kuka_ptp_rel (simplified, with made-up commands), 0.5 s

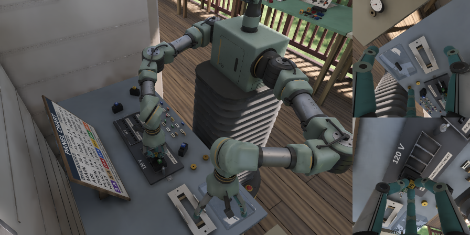R joints 87 -8 -103 61 -115 96 37, 517 108 91, -3 -3 -100, -100 -7 3, 15, tips 0 -14 146, 14 9 146, -14 8 147. L joints 94 71 -89 99 -126 114 -5, 450 450 199, 0 0 -100, 100 7 0, 142, tips 0 82 147, 71 -41 147, -71 -41 147. Torso joints 386. Base. Camera 726 704 901, -33 -64 -69, -89 46 -1

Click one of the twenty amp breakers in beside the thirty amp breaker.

R: PTP_REL {A1 1.76, A2 -3.05, A3 -3.56, A4 1.15, A5 -3.31, A6 0.83, A7 2.03}
R: GRIP(0.3)
R: SET_middle({middle_x 1.2, middle_y 1.0, middle_z -0.4})
L: PTP_REL {A1 -0.01, A2 0.08, A3 0.02, A4 0.05, A5 0.01, A6 -0.02, A7 -0.01}
